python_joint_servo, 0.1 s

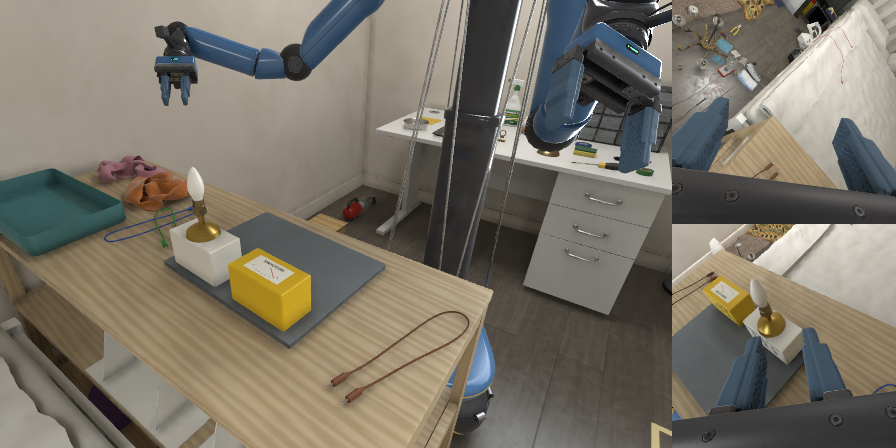R joints 53 39 69 60 -106 101, 554 -540 376, 59 59 -55, 70 -71 0, 34. L joints 15 22 120 5 -90 -150, 635 347 468, 78 13 -62, 47 -77 44, 94. Torso joints 817. Base. Camera 1141 352 590, -72 -49 -49, -58 82 2
right.servo_j([0.929, 0.673, 1.199, 1.041, -1.849, 1.756])
right.gripper.move(0.034)
left.servo_j([0.264, 0.386, 2.094, 0.080, -1.578, -2.614])
left.gripper.move(0.094)
torso.move(0.817)
base.move(0.000, 0.000, 0.000)

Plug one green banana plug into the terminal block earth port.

right.servo_j([0.932, 0.671, 1.202, 1.043, -1.851, 1.757])
left.servo_j([0.264, 0.384, 2.100, 0.080, -1.581, -2.614])
base.move(0.025, 0.000, -0.002)
